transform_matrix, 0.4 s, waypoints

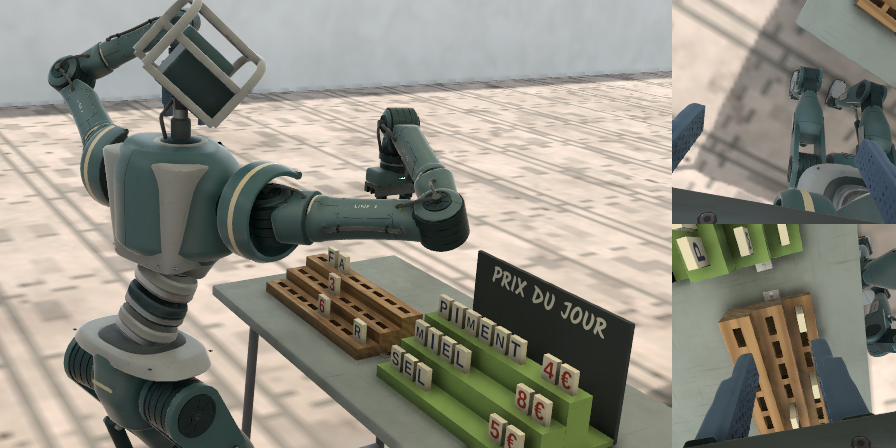R 322 -290 295, -1 2 -100, -95 30 1, 40. L 268 277 434, 1 0 -100, 0 -100 0, 110. Base. Camera -1053 -1325 846, 72 62 -31, 66 -75 4
right matrix: -0.302 -0.953 -0.006 0.322 -0.953 0.302 0.017 -0.290 -0.014 0.011 -1.000 0.295; gripper: 0.040
left matrix: 1.000 0.001 0.008 0.268 0.001 -1.000 0.004 0.277 0.008 -0.004 -1.000 0.434; gripper: 0.110
base: 0.000 0.000 0.000

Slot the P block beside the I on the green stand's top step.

done
